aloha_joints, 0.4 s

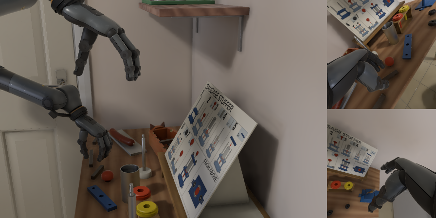R joints 86 49 -61 125 64 -98 90, 505 14 440, 0 0 -100, 100 0 0, 96, tips 17 -13 122, 29 106 123, 6 107 125, -18 107 121. L joints -52 43 5 132 39 -38 6, 302 375 68, -1 -10 -100, -100 8 0, 36, tips 17 -20 124, 26 -73 125, 6 -73 124, -15 -73 121. Torso joints 757. Base. Camera 764 -657 588, -20 93 -31, 98 20 -1
[-0.906, 0.753, 0.082, 2.308, 0.678, -0.663, 0.111, 0.38, 0.017, -0.020, 0.124, 0.026, -0.073, 0.125, 0.006, -0.073, 0.124, -0.015, -0.073, 0.121, 1.504, 0.853, -1.072, 2.181, 1.125, -1.711, 1.572, 1.00, 0.017, -0.013, 0.122, 0.029, 0.106, 0.123, 0.006, 0.107, 0.125, -0.018, 0.107, 0.121, 0.757, 0.000, 0.000, 0.000]

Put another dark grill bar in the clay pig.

[-0.888, 0.727, 0.053, 2.276, 0.644, -0.649, 0.110, 0.38, 0.017, -0.020, 0.124, 0.026, -0.073, 0.124, 0.006, -0.073, 0.124, -0.014, -0.073, 0.121, 1.505, 0.854, -1.072, 2.182, 1.125, -1.711, 1.572, 1.00, 0.017, -0.013, 0.122, 0.029, 0.106, 0.124, 0.006, 0.107, 0.125, -0.018, 0.107, 0.121, 0.757, 0.000, 0.000, 0.000]
